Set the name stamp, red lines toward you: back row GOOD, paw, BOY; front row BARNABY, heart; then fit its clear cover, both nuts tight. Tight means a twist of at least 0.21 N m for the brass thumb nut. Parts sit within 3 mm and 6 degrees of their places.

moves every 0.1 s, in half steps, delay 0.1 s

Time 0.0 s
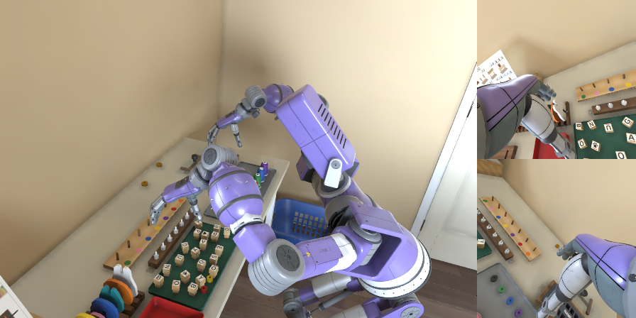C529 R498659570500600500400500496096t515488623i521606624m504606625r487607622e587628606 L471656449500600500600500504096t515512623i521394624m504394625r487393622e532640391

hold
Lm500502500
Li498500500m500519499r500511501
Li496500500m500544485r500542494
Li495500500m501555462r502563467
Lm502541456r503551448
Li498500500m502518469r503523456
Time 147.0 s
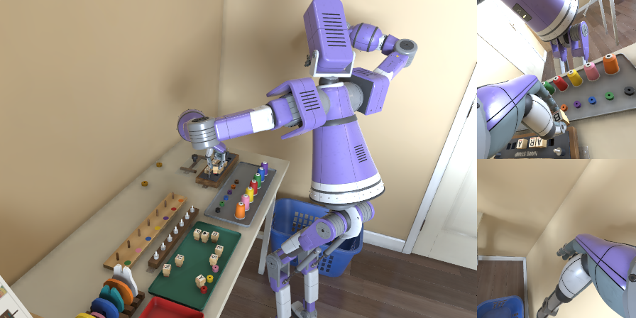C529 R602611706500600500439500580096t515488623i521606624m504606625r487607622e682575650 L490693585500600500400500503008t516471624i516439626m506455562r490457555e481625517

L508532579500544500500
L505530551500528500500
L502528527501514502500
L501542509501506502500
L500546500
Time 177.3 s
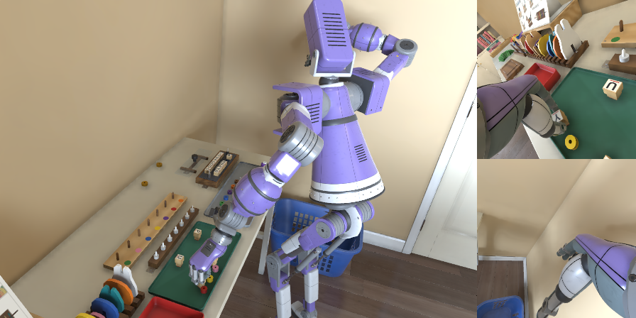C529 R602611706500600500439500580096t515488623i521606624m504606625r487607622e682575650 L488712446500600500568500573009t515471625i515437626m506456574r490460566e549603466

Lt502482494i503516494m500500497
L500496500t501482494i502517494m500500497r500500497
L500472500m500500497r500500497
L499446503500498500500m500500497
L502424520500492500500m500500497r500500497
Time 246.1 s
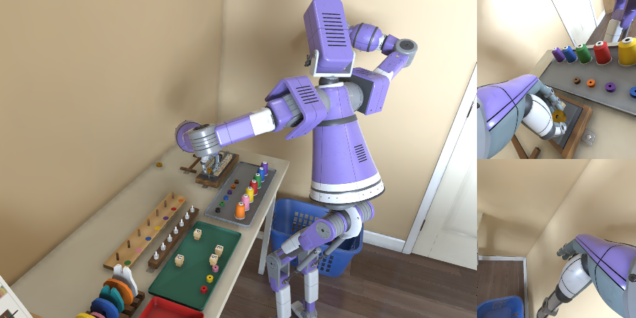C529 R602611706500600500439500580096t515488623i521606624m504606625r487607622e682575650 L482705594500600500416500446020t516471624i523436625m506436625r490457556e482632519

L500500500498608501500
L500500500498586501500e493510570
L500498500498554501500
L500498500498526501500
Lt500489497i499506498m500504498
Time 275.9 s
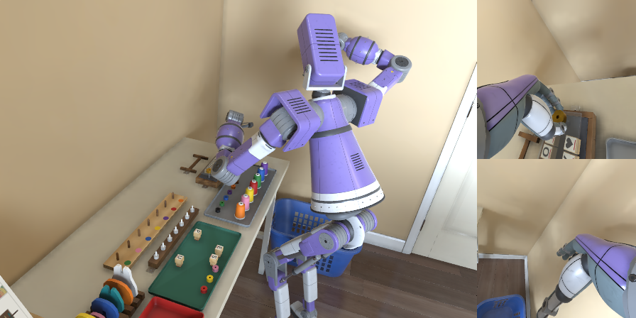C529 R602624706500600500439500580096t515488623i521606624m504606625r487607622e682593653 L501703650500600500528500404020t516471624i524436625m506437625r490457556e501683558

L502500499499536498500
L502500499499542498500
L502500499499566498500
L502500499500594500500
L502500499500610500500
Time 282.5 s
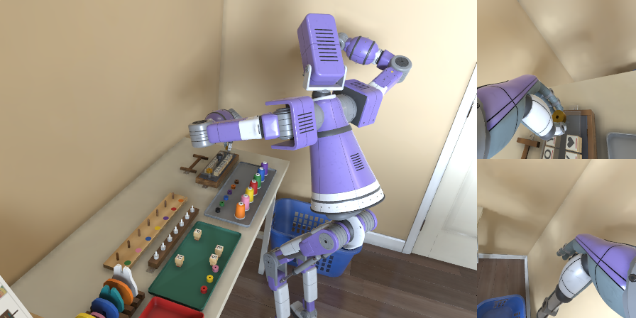C529 R602624706500600500439500580096t515488623i521606624m504606625r487607622e682593653 L501704650499600499514499401019t516471624i524437626m505436625r490460560e476643558

L497500499501576497500
L497500499500572500500
L500500500500572500500r500499498e505504527
L500500500500580500500
L500500500500590500500
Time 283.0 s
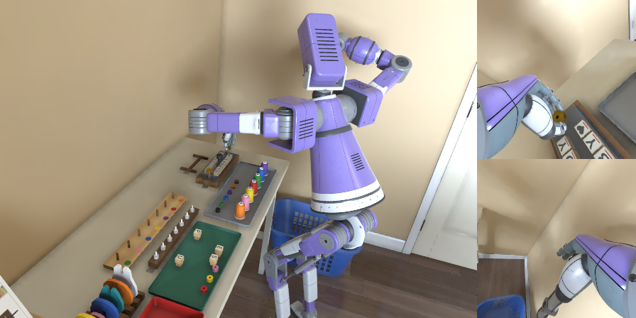C529 R602624706500600500439500580096t515488623i521606624m504606625r487607622e682593653 L501704650500600500447500415019t516471624i524437626m505437625r490458557e474634562

L500500500499600498500e526524571
L500500500499610498500
L500500500500616500500
L502500499500616500500e559502609
L502500499498618501500
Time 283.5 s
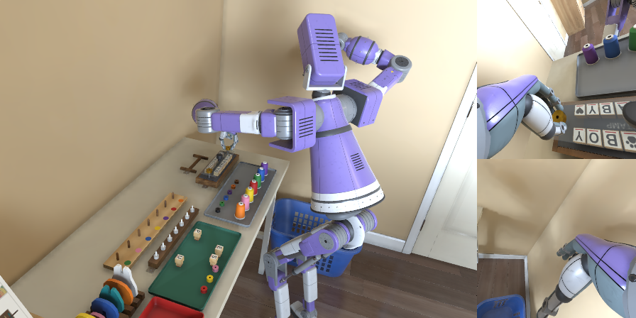C529 R602624706500600500439500580096t515488623i521606624m504606625r487607622e682593653 L501704650500600500401500489019t516471624i524437626m505437625r490458556e482639581

L503500501499620503500
L503500501499618503500
L502500499499620503500e562484568
L502500499499608503500t499482495r500499500
L500500500499584503500
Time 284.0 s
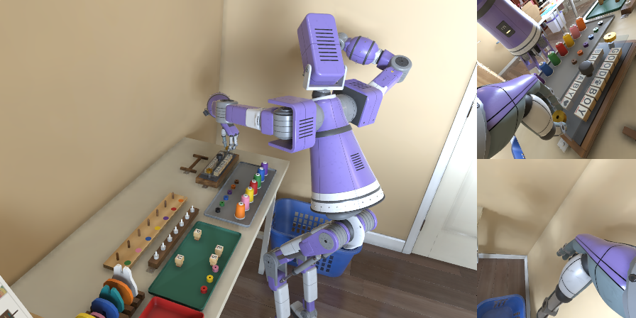C529 R602624706500600500439500580096t515488623i521606624m504606625r487607622e682593653 L501704650501600501441500581019t516472624i524437625m505437625r490458556e498638604

L500500500499556503500
L500500500498528501500
hold
hold
L502500499501496502500t499485496i499508498m501506498
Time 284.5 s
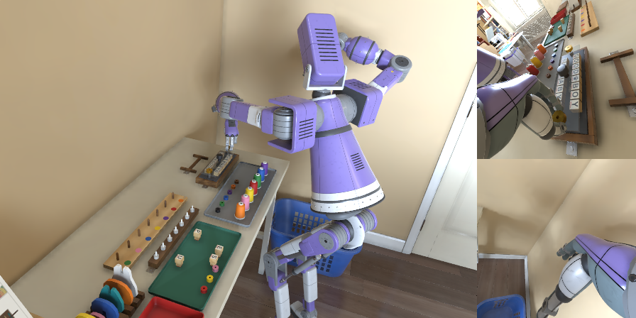C529 R602624706500600500439500580096t515488623i521606624m504606625r487607622e682593653 L501704650501600500481500598019t516471624i524437625m505437625r490457556e502636607

L502500499501490502500t500494499i500503499m500502499
L500500500500480500500t500501500i500499500m500499500
L500500500500464500500t500501500i500498500
L500500500500430500500t500501500i499498500m500498500
L500500500500400500500t501502500i499498500m500498500e464508468
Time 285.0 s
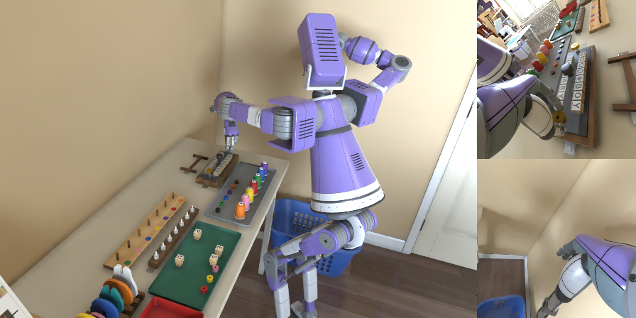C529 R602624706500600500439500580096t515488623i521606624m504606625r487607622e682593653 L501704650500600500467500594023t515474625i524435626m506435626r490457556e501637606

L497500499500386500500t501504500i500495500m500494500r500501501
L497500499500382500500t500504500i500495500r500502505
L499500498500380500500t500502500r500501505e426504404
L499500498500380500500t499500500r500501505
L500498500502382499500r500501505e437494386
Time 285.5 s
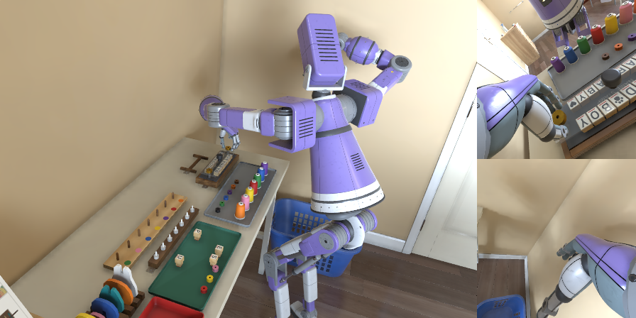C529 R602624706500600500439500580096t515488623i521606624m504606625r487607622e682593653 L501704650499600499403499524033t516478625i524430626m506430626r490459560e488639591

L500500500502382499500r500501505
L501500497502388499500
L502498499503398501500e470466422
L502498499503410501500
L502498499502422499500e488456468
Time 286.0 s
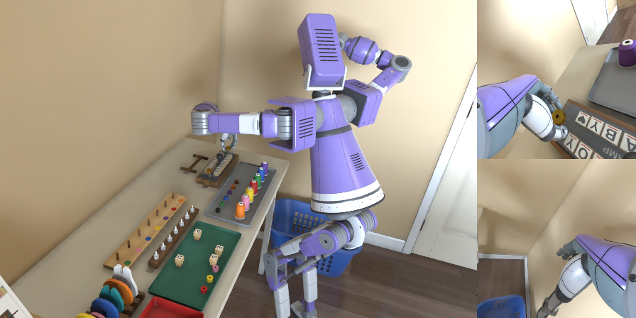C529 R602624706500600500439500580096t515488623i521606624m504606625r487607622e682593653 L501704650499600499428498431033t515477625i524429626m506429626r490459566e476635566

L502500499502432499500
L502500499502434499500e496494481
L503502498502432499500
L500500500500428500500
L498498504500428500500
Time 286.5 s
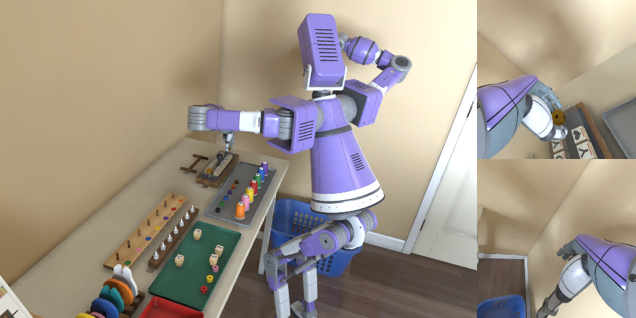C529 R602624706500600500439500580096t515488623i521606624m504606625r487607622e682593653 L501704650500600499484499401033t515477625i524429626m506429626r490459566e474631560

L499500503500414500500
L499500503501396502500
L499498503501384502500e524538567
L501500502501382502500
L500500500501400502500e535528577
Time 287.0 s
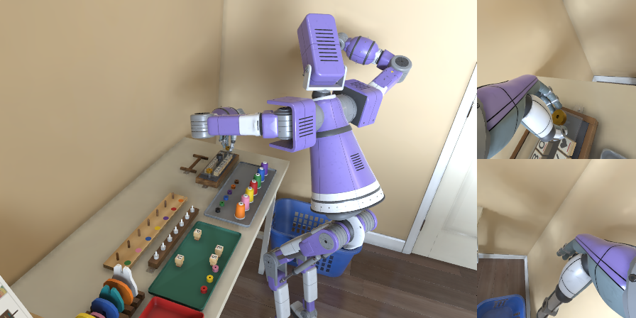C529 R602624706500600500439500580096t515488623i521606624m504606625r487607622e682593653 L501704650501600499562499422033t515477625i524429626m506429626r490459566e477640567

L500500500499424503500
L500500500498454501500
L502502499
hold
hold
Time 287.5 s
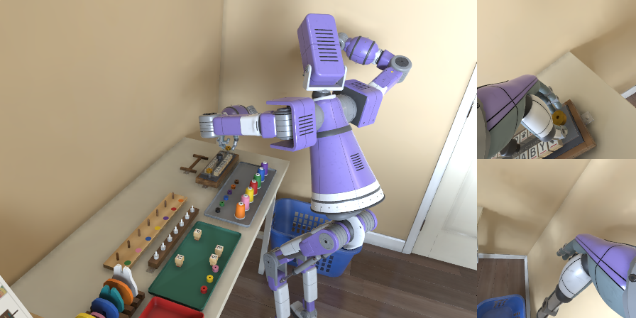C529 R602624706500600500439500580096t515488623i521606624m504606625r487607622e682593653 L501704650500600500595500469033t515477625i524429626m506429626r490459566e483645580

L500500500500504500500t500498500i500502500m501502500
L500500500500508500500t500494500i500506500m501506500
L500500500500512500500
L500500500500516500500t500494500i500506500m500506500
L500500500500524500500t500499500i500506500m500501500
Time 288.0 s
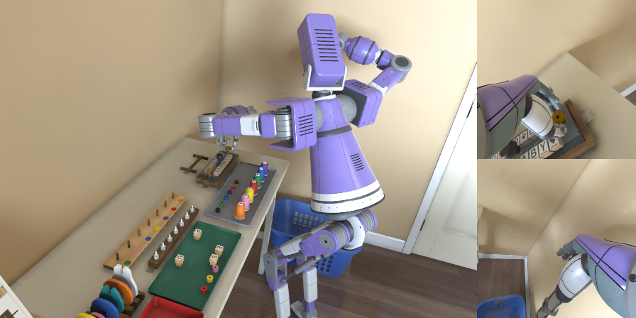C529 R602624706500600500439500580096t515488623i521606624m504606625r487607622e682593653 L501704650500600500593500464024t515473625i524434626m507434626r490459566e482645579

L500500500500538500500t500496499i500503499m499503499e484484473
L500500500500570500500t501488497i499505498m499506498r500500498
L500502500500600500500t501482494i499507497m499508496r500500497e467466426
L499500498499614498500t501485496m500507497
L499500498499614498500t501484495i499507498r500500497
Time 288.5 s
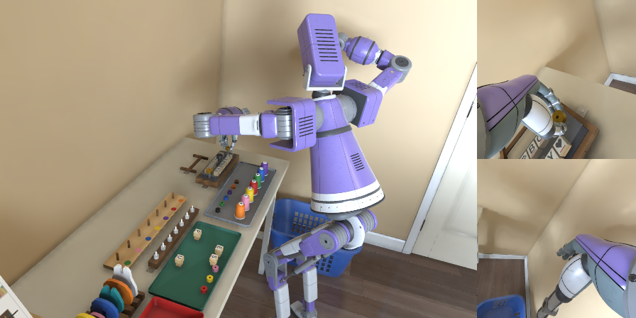C529 R602624706500600500439500580096t515488623i521606624m504606625r487607622e682593653 L501704650500600499564500424020t515472624i524436625m506436625r490459564e477640568

L500500500502602499500t500483495i498509497m500508497r500500497e485454463
L500500500502584499500t500482494
L500500500501574497500m500509497r500500497
L498500501499568498500
L498500501500566500500
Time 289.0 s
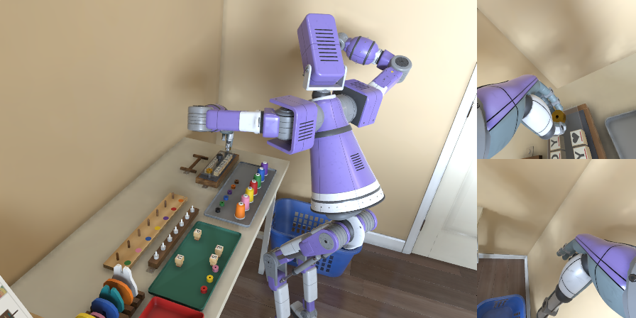C529 R602624706500600500439500580096t515488623i521606624m504606625r487607622e682593653 L501704650500600499486499401020t515471624i523436625m506435625r490459560e474630560

L498500501500562500500r500499498e504504519
L500500500500566500500
L500500500500578500500
L500500500499590498500r500499499
L500500500499602498500e528528574
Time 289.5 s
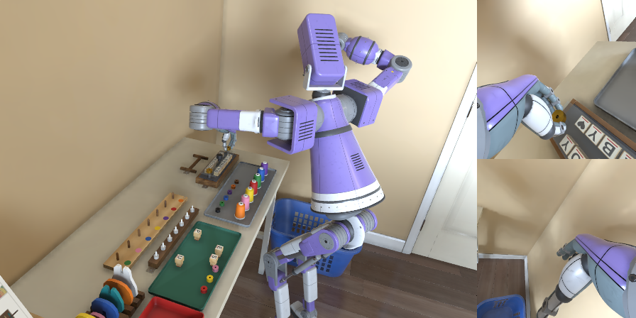C529 R602624706500600500439500580096t515488623i521606624m504606625r487607622e682593653 L501704650499600500431499427020t515471624i523436625m506436625r490458557e475632565

L503500501500614500500
L503500501500618500500
L503500501498620501500e565506613
L502500499498620501500
L502500499497622502500
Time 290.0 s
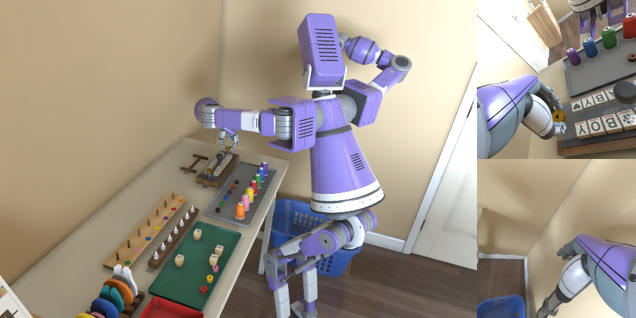C529 R602624706500600500439500580096t515488623i521606624m504606625r487607622e682593653 L501704650500600501401500515020t515471624i523436625m506436625r490458556e485637588

L503500498497602502500e563494574
L503498498497582502500
L502498499498548501500
L502498499498522501500
hold
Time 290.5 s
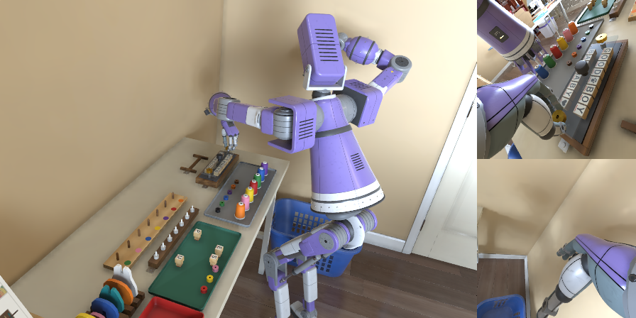C529 R602624706500600500439500580096t515488623i521606624m504606625r487607622e682593653 L501704650501600501442500581020t516471624i523436625m506436625r490458556e499636604

hold
L502500499498496501500t499487497i499506499m500506498
L502500499498492501500t500496499i500502499m500502499
L502498499498480501500t500501500i500499500m500499500
L502500499500464500500t500501500i500498500m500498500
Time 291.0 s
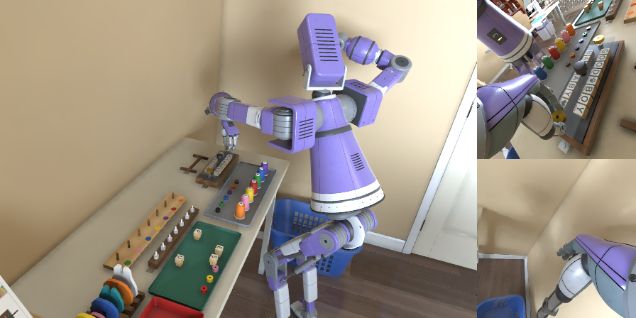C529 R602624706500600500439500580096t515488623i521606624m504606625r487607622e682593653 L501704650500600500442500581021t515472624i524436625m506436625r490458556e499637605

L499500498500430500500t500501500i500498500m500498500
L499502498501400502500t500501500i500497500m500497500e437500433
L496500498500382500500t501503500i500496500m500496500
L499498498502382499500t501503499i500498500
L500498500502380499500t500502500i500499500m500497500r500501502e435492387
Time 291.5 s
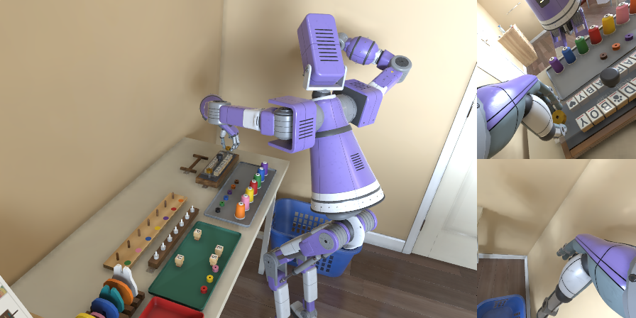C529 R602624706500600500439500580096t515488623i521606624m504606625r487607622e682593653 L501704650499600500404499527028t515475625i524432625m506432625r490458556e488637592

L500500500502382499500i500499500r500501505
L499500498502386499500r500502506
L499500498502394499500r500501506e470468422
L500498500502408499500r500501505e480448451
L502498499502426499500
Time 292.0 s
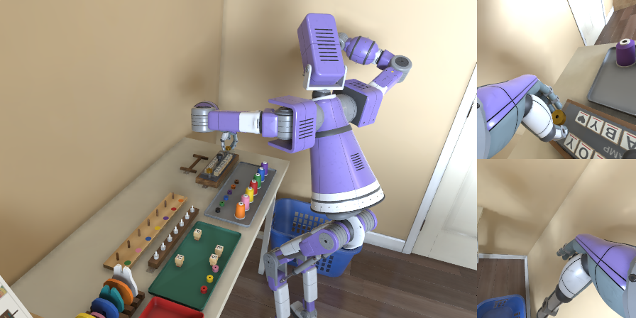C529 R602624706500600500439500580096t515488623i521606624m504606625r487607622e682593653 L501704650499600499426499432032t515477624i524430625m506429625r490460563e476633567

L502500499502436499500
L502500499502442499500e497474490
L502500499499440498500e497512483
L502500499500434500500
L498500501500428500500
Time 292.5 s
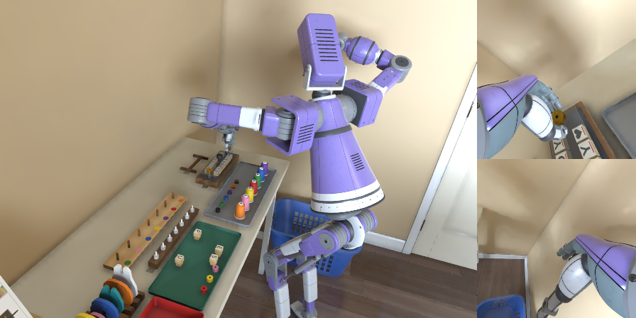C529 R602624706500600500439500580096t515488623i521606624m504606625r487607622e682593653 L501704650500600499476499403032t515477625i524430625m506429625r490460566e474625562

L498500504501420502500
L498500504501404502500
L499500503501388502500
L499500503501382502500e527536577
L501500502501386502500
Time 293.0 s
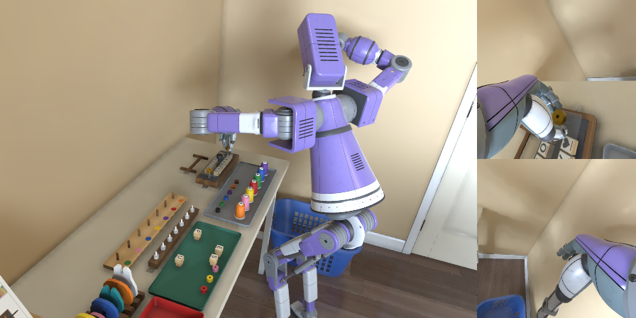C529 R602624706500600500439500580096t515488623i521606624m504606625r487607622e682593653 L501704650500600499552499415032t515477625i524430625m506429625r490460566e476636566

L500498500501410502500
L502500499498438501500e527518549
L502502499498470501500
L502502499498490501500
hold
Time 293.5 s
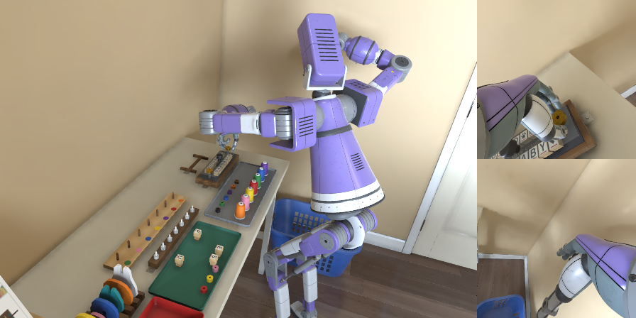C529 R602624706500600500439500580096t515488623i521606624m504606625r487607622e682593653 L501704650500600500595500468032t515477625i524430625m506429625r490460566e483642581

hold
L498500501500504500500t500495500i500503500m500504500
L498500501500508500500t500494500i500504500m500505500
L500500500500512500500i500504500m500505500
L500500500500516500500t499500500i500504500m500505500
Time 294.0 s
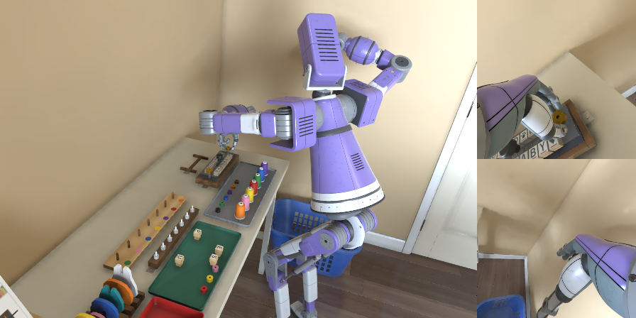C529 R602624706500600500439500580096t515488623i521606624m504606625r487607622e682593653 L501704650500600500594500466026t515474625i524432625m506432625r490460566e482642580

L500500500500526500500t500501500i500504500m500505500
L500500500499538498500i500505500m501500500
L500500500499570498500t500495499i500501500m500502499e474474448
L500500500499600498500t500488497i499503499m500505498r500500498
L502500499500614500500t501481495i499507498m500509497r500500497e469464421
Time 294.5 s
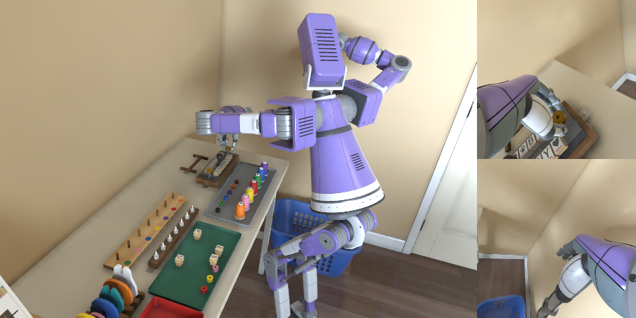C529 R602624706500600500439500580096t515488623i521606624m504606625r487607622e682593653 L501704650500600499578500438023t515474625i524436626m506435626r490460566e479639573

L501500497502616499500t501481494i499509497m500509496
L500500500501598497500m500510496r500500497e486452464
L500500500501578497500i498510497r500500497
L500500500501568497500
L500500500500564500500t500482495i498509497r500500497
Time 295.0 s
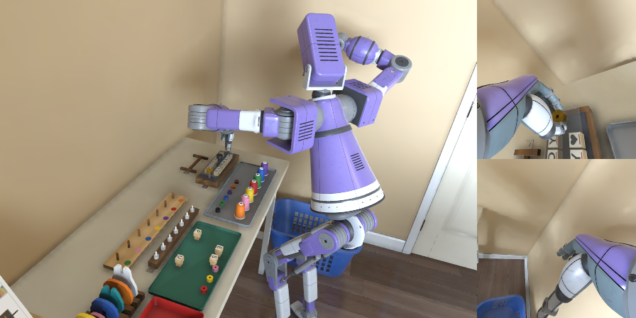C529 R602624706500600500439500580096t515488623i521606624m504606625r487607622e682593653 L501704650500600499499499400019t516471624i524436625m506436625r490460561e474629561

L500500500500560500500
L500500500500558500500r500499497
L500498500500560500500t499487496i499506498m500507497e504546502
L500498500500568500500t499486496i499507498m500508497e509572507
L500500500500584500500t500484495i499508498m499509497r500499499e517574529
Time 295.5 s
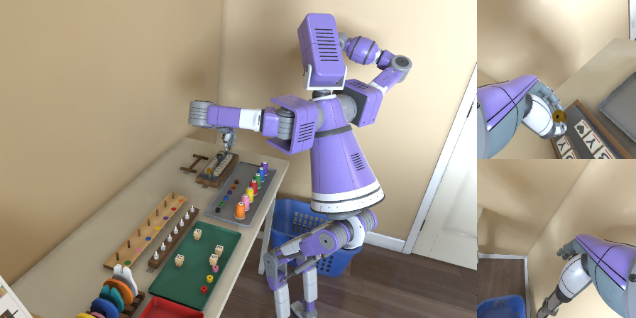C529 R602624706500600500439500580096t515488623i521606624m504606625r487607622e682593653 L501704650499600499448499415019t516471624i524436625m506437625r490459557e474629564

L500500500500600500500t500482494i498509497m499510496
L500500500500612500500r500499499
L500500500500616500500r500499499
L500500500500616500500e557498611
L502500499498612501500e562484607
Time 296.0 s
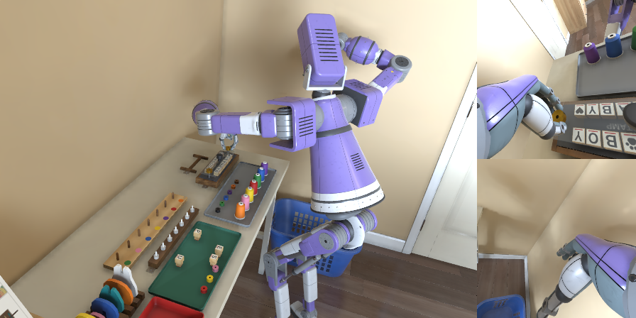C529 R602624706500600500439500580096t515488623i521606624m504606625r487607622e682593653 L501704650500600500401500487019t516471624i523436625m505437625r490458556e482641580

L500498500499592503500
L500498500499564503500
L500498500499534503500
hold
Lt498481494i499508498m500508497
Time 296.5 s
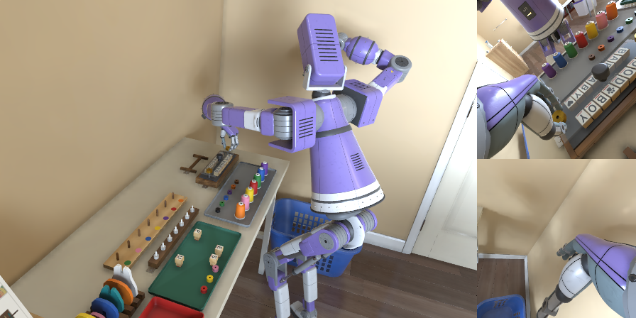C529 R602624706500600500439500580096t515488623i521606624m504606625r487607622e682593653 L501704650501600500415501553019t516472624i523437625m505438625r490457556e493640598

hold
hold
L500498500499498503500t499487497i499506499m500506498
L500498500499492503500t500496499i500502499m500502499
L500500500499480503500t501500500i500499500m500499500
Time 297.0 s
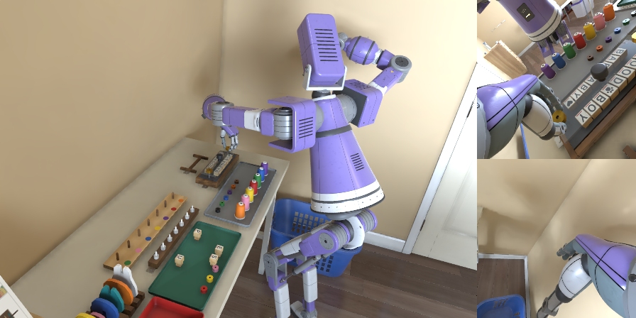C529 R602624706500600500439500580096t515488623i521606624m504606625r487607622e682593653 L501704650501600500416501554020t515472624i523437625m505437625r490457556e493639598

L500500500501464502500t501501500i500498500e475496470
L498500501501430502500t500501500i500498500m500498500
L497500499501398502500t500501500i500497500m500497500
L496502498500382500500t500503500i500496500m500494500r500501502e434500390
L499500498500382500500i500496500r500501505
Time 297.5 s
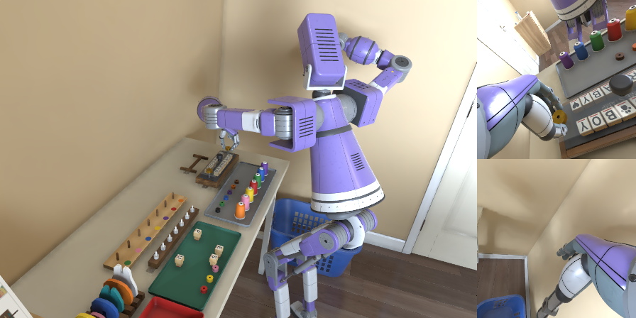C529 R602624706500600500439500580096t515488623i521606624m504606625r487607622e682593653 L501704650499600500400499508025t515475625i524434625m505435625r490457556e485640586

L500500500500384500500t500502500m501496500r500502508
L500498500502388499500r500502506e468468415
L499500498503404501500r500501505
L499498498503424501500e486458464
L502502499502434499500
